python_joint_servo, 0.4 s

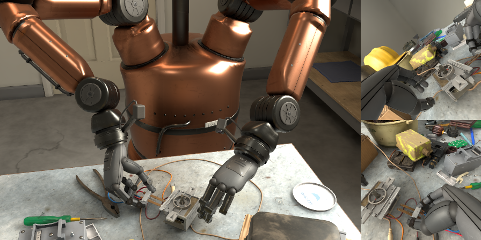R joints 51 58 50 110 62 -32 -45, 549 -170 24, 18 69 -70, 70 -59 -40, 10, tips 13 23 104, 13 55 105, 6 37 57, -8 35 50. L joints 3 66 16 80 94 13 -136, 626 -64 39, 14 -37 -92, -72 60 -35, 20, tips 13 -23 104, 20 -55 106, 5 -55 105, -8 -34 55. Torso joints 14. Camera 1094 -199 519, -85 15 -51, 18 98 0
right.servo_j([0.883, 1.018, 0.881, 1.925, 1.082, -0.554, -0.778])
right.gripper.move(0.010)
right.move_thumb(0.013, 0.023, 0.104)
right.move_index(0.013, 0.055, 0.105)
right.move_middle(0.006, 0.037, 0.057)
right.move_ring(-0.008, 0.035, 0.050)
left.servo_j([0.057, 1.149, 0.273, 1.404, 1.646, 0.220, -2.378])
left.gripper.move(0.020)
left.move_thumb(0.013, -0.023, 0.104)
left.move_index(0.020, -0.055, 0.106)
left.move_middle(0.005, -0.055, 0.105)
left.move_ring(-0.008, -0.034, 0.055)
torso.move(0.014)

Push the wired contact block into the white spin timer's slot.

right.servo_j([0.859, 1.038, 0.880, 1.908, 1.070, -0.573, -0.757])
right.gripper.move(0.000)
right.move_thumb(0.014, 0.028, 0.103)
right.move_index(0.013, 0.051, 0.104)
left.servo_j([0.056, 1.145, 0.279, 1.419, 1.701, 0.214, -2.434])
left.gripper.move(0.010)
left.move_thumb(0.013, -0.027, 0.104)
left.move_index(0.020, -0.049, 0.106)
left.move_middle(0.005, -0.050, 0.105)
